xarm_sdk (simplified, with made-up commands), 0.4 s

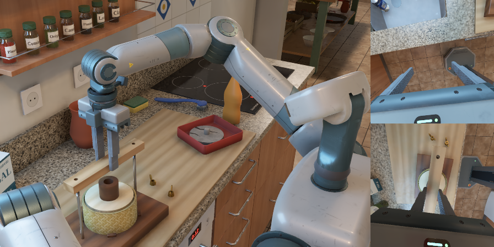R 594 9 1137, 0 0 -100, -100 9 0, 35. L 328 475 1152, 0 0 -100, 0 -100 0, 128. Base. Camera -48 758 1779, 43 -77 -48, -87 -50 2
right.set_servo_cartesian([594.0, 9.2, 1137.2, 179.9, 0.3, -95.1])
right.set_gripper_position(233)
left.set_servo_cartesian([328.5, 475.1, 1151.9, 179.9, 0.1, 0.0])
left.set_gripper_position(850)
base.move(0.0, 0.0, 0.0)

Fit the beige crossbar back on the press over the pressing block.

right.set_servo_cartesian([594.0, 9.1, 1132.9, 180.0, 0.3, -95.1])
right.set_gripper_position(1)
left.set_servo_cartesian([328.4, 475.1, 1152.0, 179.9, 0.0, 0.0])
base.move(0.0, 0.1, 0.0)
